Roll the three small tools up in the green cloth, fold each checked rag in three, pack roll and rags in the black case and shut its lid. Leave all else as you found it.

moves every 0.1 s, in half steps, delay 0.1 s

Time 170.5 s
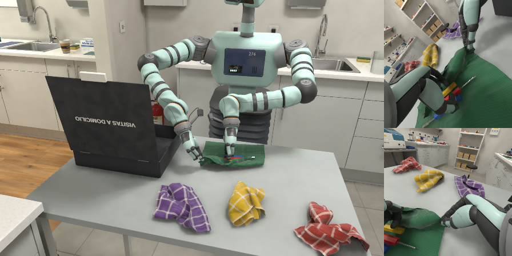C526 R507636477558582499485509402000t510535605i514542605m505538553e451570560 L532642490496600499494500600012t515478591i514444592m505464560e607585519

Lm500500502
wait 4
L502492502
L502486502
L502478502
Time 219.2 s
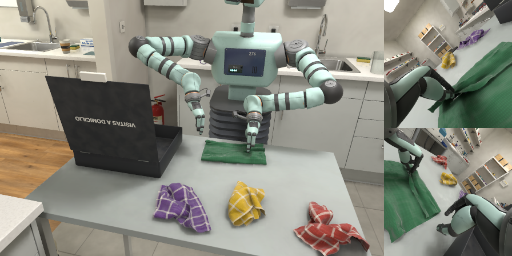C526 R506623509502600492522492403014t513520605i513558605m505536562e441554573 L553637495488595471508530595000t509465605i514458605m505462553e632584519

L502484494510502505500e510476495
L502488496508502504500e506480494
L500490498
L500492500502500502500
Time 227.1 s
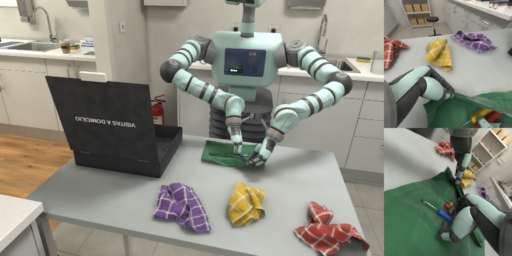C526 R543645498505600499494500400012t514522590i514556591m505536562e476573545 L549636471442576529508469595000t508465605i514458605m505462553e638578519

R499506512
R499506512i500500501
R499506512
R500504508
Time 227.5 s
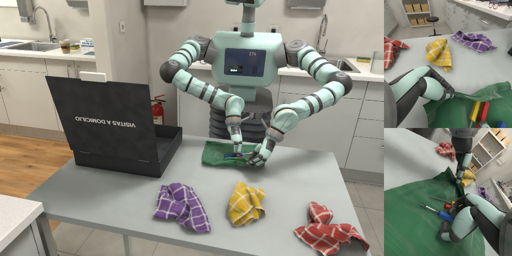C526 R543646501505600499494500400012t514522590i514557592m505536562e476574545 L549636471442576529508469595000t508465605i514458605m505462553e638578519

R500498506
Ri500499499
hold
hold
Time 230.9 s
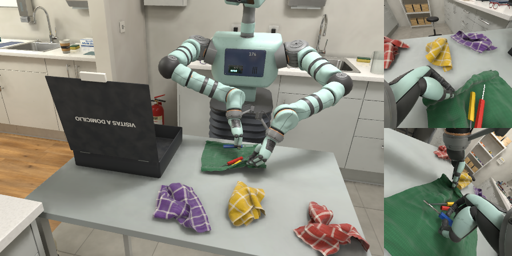C526 R544639502505600500494500400003t515527590i516548592m505537554e475568544 L549636471442576529508469595000t508465605i514458605m505462553e638578519

hold
hold
hold
R498498504
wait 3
R500498502500502502500
R500500504500504502500
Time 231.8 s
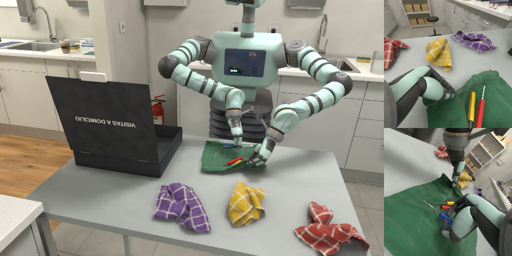C526 R544639503505600500494500400003t515527590i516548592m505537554e475568544 L549636471442576529508469595000t508465605i514458605m505462553e638578519

R502502506500506502500
R502504508500510502500
R502506508500512502500
R501508510500512504500
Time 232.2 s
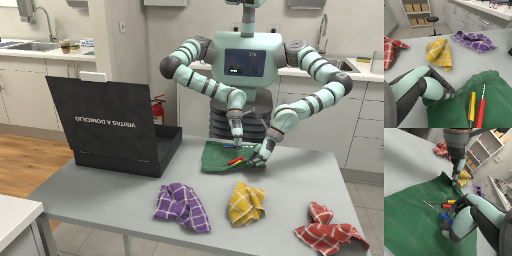C526 R544640503503600500488500401003t515527590i516548592m505537554e477569543 L549636471442576529508469595000t508465605i514458605m505462553e638578519

R502510508500512504500
R502510506500510502500
R500510506
R500510504
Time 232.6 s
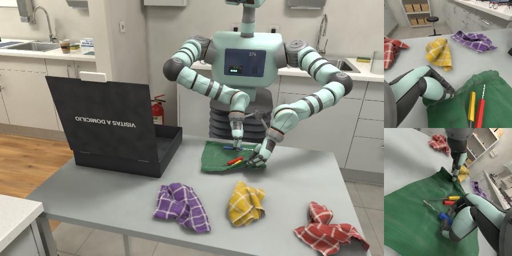C526 R544643505501600500480500402003t515527590i516548592m505537554e480571543 L549636471442576529508469595000t508465605i514458605m505462553e638578519

R500506502
R500502502
R500500502
hold
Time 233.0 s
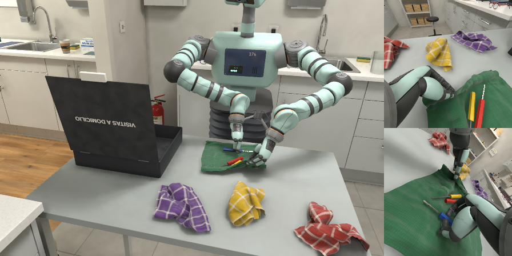C526 R544645505501600500480500402003t515527590i516548592m505537554e480573543 L549636471442576529508469595000t508465605i514458605m505462553e638578519

hold
Rt500503499i500497498
Rt500501500i500499500
Rt500499500i500501500
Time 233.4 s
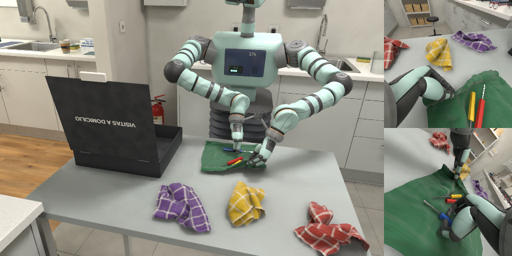C526 R544645505501600500480500402003t515527591i515548592m505537554e480573543 L549636471442576529508469595000t508465605i514458605m505462553e638578519

Rt500498500
Rt500498500i500502500
Rt500497500i500504500
Rt499494500i499509500m500499504
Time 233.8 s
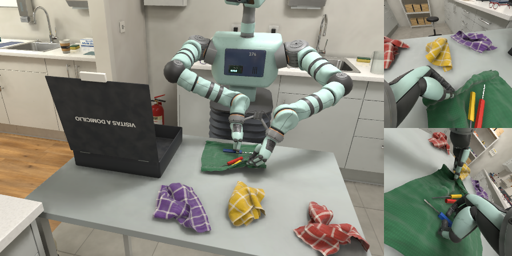C526 R544645505501600500480500402007t515525591i515550592m505537554e480573543 L549636471442576529508469595000t508465605i514458605m505462553e638578519

Rt499496500m500499506
Rm500500506
Rm500500504
hold
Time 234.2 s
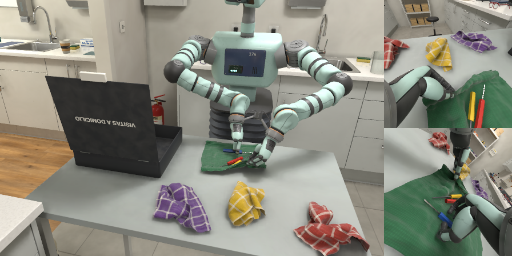C526 R544645505501600500480500402014t514521591i515558592m505536561e480573543 L549636471442576529508469595000t508465605i514458605m505462553e638578519

hold
Rm500500501
R500496504
R500494504
R500490502
R500486502
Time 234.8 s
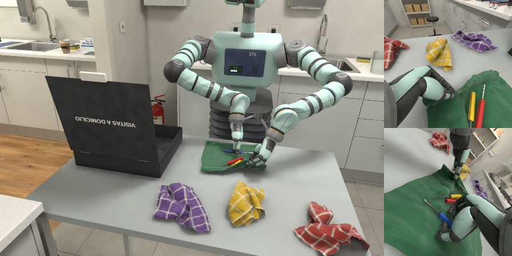C526 R544644505501600499480500402014t514521591i515558592m505536562e480572543 L549636471442576529508469595000t508465605i514458605m505462553e638578519

R500480502
R500474502
R500468502
R500468502
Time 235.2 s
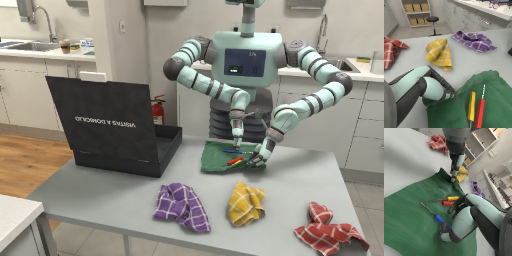C526 R544639505501600499480500402014t514521591i514558592m505536562e480569543 L549636471442576529508469595000t508465605i514458605m505462553e638578519

R498480502
hold
hold
hold
R496494500500496500500t500505500i500495500
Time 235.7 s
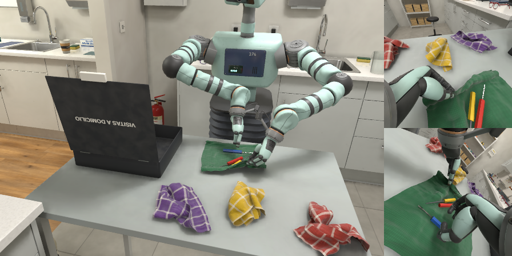C526 R544637505501600499480500402014t514521591i514558592m505536562e479567543 L549636471442576529508469595000t508465605i514458605m505462553e638578519

R492492496500492498500t501505498i501494498m500500499
R488490491500488496500t500501500i500498500m500501500
R485486489500484496500t500500499i500497499e473490510
R481482485500480496500t501507497i502491496m500500498
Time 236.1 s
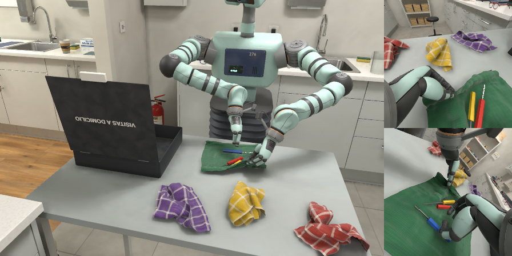C526 R542635502503600500489501401009t514524590i515554591m505537562e474566544 L549636471442576529508469595000t508465605i514458605m505462553e638578519

R477480481498476494500t500502500i500499500m500500501
R475482480500474492500t501504499i501496499m500500499
R475482480500474494500t500498502i499504502m500500501
R477484479500474494500
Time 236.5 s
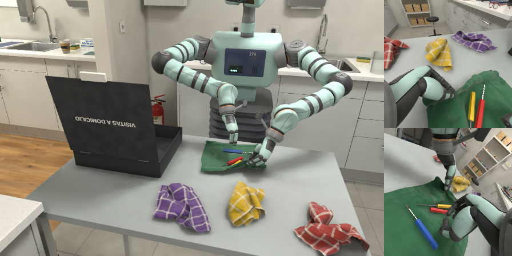C526 R537632498508600501508501400002t515528589i516549590m505537561e466564549 L549636471442576529508469595000t508465605i514458605m505462553e638578519

R477490477500474494500
R480500473500474496500
R480508469500474498500
R482512469500474498500
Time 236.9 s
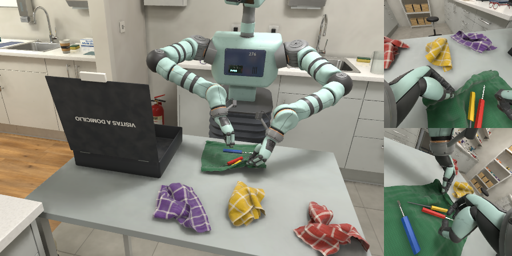C526 R532632491510599504528501404006t515526590i515552591m505537562e462564551 L549636471442576529508469595000t508465605i514458605m505462553e638578519

R482514467500474498500
R482514467500472498500
R482514467500474498500
R484512471498478498500
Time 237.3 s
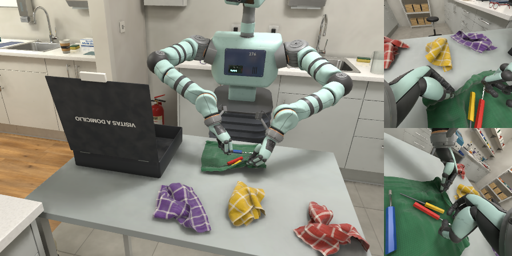C526 R528636483511599507547501412006t515526590i515552591m505537562e464566550 L549636471442576529508469595000t508465605i514458605m505462553e638578519

R487508477498480498500
R489506485498486500500
R492504492500490500500e510514497
R498500496500494500500
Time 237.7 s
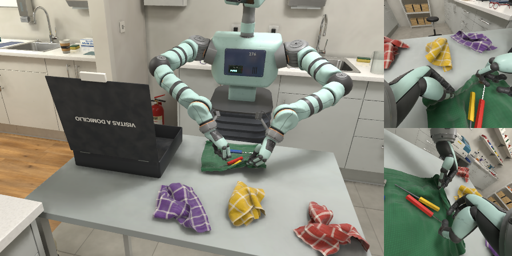C526 R526638479511599509557501418006t515526590i515552591m505537562e465570550 L549636471442576529508469595000t508465605i514458605m505462553e638578519

hold
hold
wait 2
R500500504
R500502502
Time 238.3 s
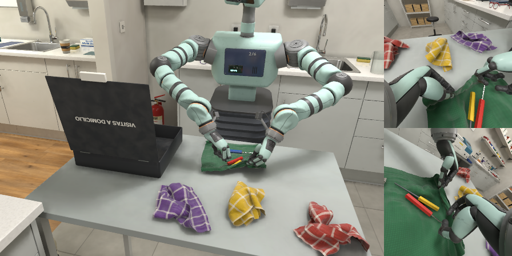C526 R526638479511599508557500418006t515526590i515552591m505537562e465570549 L549636471442576529508469595000t508465605i514458605m505462553e638578519

R502506502
R504508502
R504512502
R504516502
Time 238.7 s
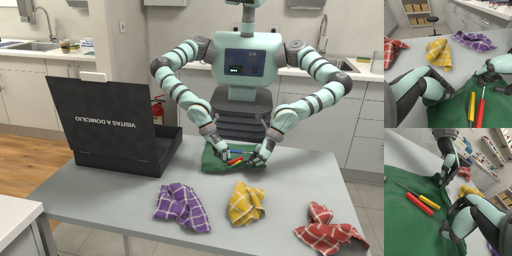C526 R526640478511599508557500418006t515526590i515552591m505537562e466572549 L549636471442576529508469595000t508465605i514458605m505462553e638578519

R502516502
R502514502
R502512502
R502510502
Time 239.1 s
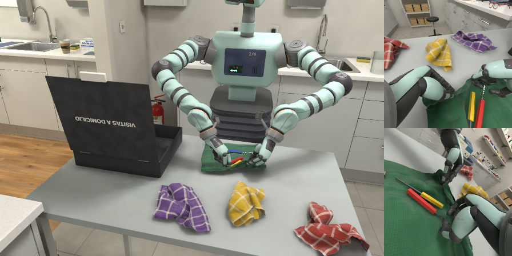C526 R527645478511599508557501418006t515526590i515552591m505537562e468575549 L549636471442576529508469595000t508465605i514458605m505462553e638578519

R502506504
R500502504
hold
hold
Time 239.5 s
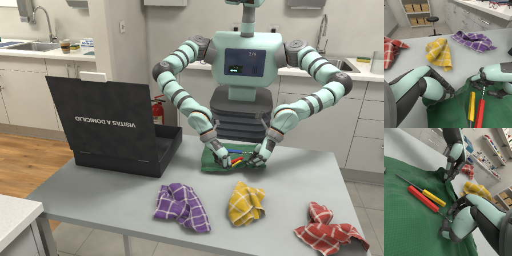C526 R527646478511599508557500418006t515526590i515552591m505537562e468576549 L549636471442576529508469595000t508465605i514458605m505462553e638578519

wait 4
R502496504
hold
hold
Rt500504500i500498500
Rt500506500i500496501
Ri500496501
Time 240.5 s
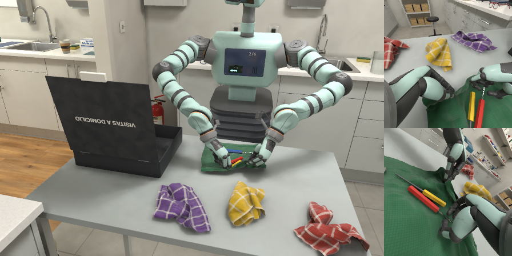C526 R527646478511599508557500418004t515528590i515551591m505537562e468576549 L549636471442576529508469595000t508465605i514458605m505462553e638578519

Ri500495500
Rt500502500i501495500
Rt500503500i501495499
Rt500503500i501495499
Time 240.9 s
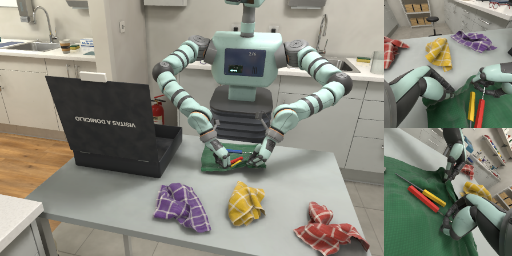C526 R527646478511599508557500418000t515532591i516546592m505537562e468576549 L549636471442576529508469595000t508465605i514458605m505462553e638578519

Rt500501499i500498499
Rt501503498i501495498m500500498
Rt501505497i501494497m500500497
Ri501495497
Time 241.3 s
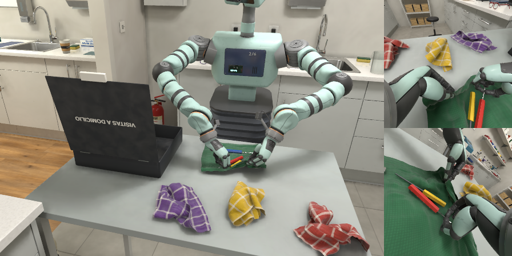C526 R527646478511599508557500418000t515533591i516544592m505537561e468576549 L549636471442576529508469595000t508465605i514458605m505462553e638578519

Rm500500497
hold
R498496502500502500500m500500497
R496496502500504500500
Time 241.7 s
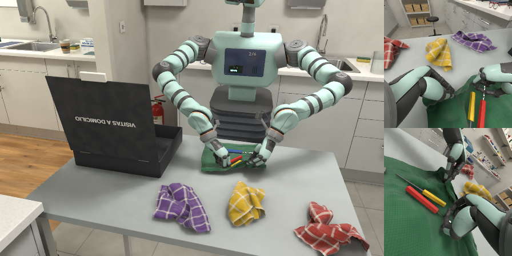C526 R527646478511599508557500418000t515533591i516544592m506537558e468576549 L549636471442576529508469595000t508465605i514458605m505462553e638578519

R492496504500506500500
R490496503500508500500m500500498
R488496503500512500500
R488494507500514500500
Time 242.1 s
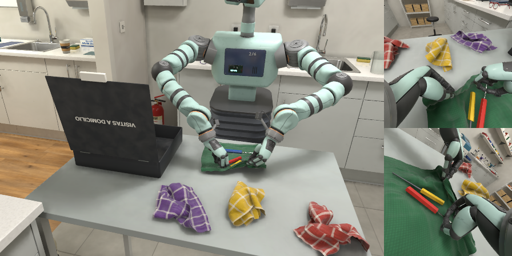C526 R525646478512599508553501415000t515533591i516544592m506537555e466574549 L549636471442576529508469595000t508465605i514458605m505462553e638578519

R487494511500516502500m500501498
R489494511500518500500e494478500
R491496514500518500500
R491496515500518500500
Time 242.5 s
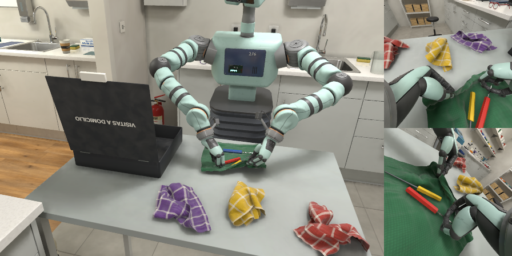C526 R522646480512599506541501409000t515533591i516544592m506538553e464569550 L549636471442576529508469595000t508465605i514458605m505462553e638578519

R491496517500518500500
R491496515500516500500
R493498514500514500500
R493498512500512500500
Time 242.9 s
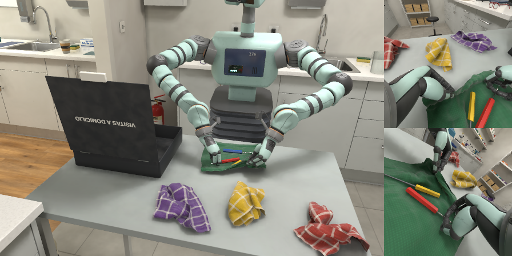C526 R520645483513599504529500404000t515533591i516544592m506538553e461569552 L549636471442576529508469595000t508465605i514458605m505462553e638578519

R495496510500510500500
R498496506500506500500
hold
hold
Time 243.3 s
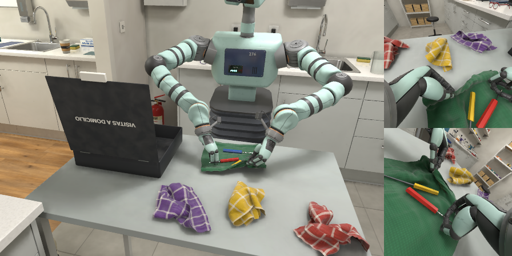C526 R519645484513599504523500403000t515533591i516544592m506538553e460570553 L549636471442576529508469595000t508465605i514458605m505462553e638578519

R502496506500502500500
R503496510500506500500e502498498
R503496514500508500500
R503496516500508500500
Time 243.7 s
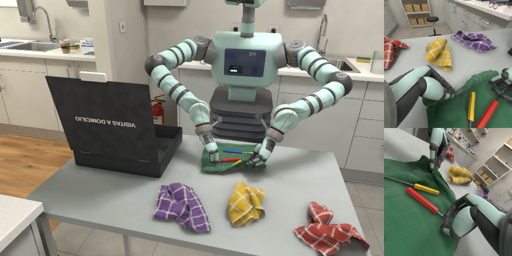C526 R519645485514599503519500402000t515533591i516544592m506538553e460570553 L549636471442576529508469595000t508465605i514458605m505462553e638578519

R503496518500512500500
R503496520500514500500
R505496522500514502500
R505496522500514502500
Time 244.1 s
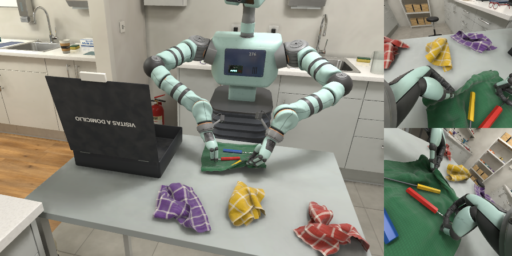C526 R520645489513599502509500400000t515533591i516544592m506538553e458571554 L549636471442576529508469595000t508465605i514458605m505462553e638578519

R505496522500514500500
R505496522500514500500
R507496520500514500500
R507496520500512500500
